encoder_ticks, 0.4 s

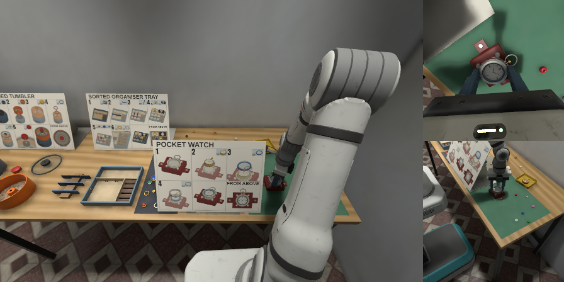R joints 23 28 125 0 27 -84, 449 -162 47, 0 1 -100, 87 -49 -1, 55. Torso joints 480. Base. Camera 6 146 716, 72 -3 -69, -5 -100 0
2307,2371,3471,2053,2353,1092,55,480,0,0,2048

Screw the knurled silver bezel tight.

2306,2371,3470,2050,2356,1636,46,480,0,0,2048
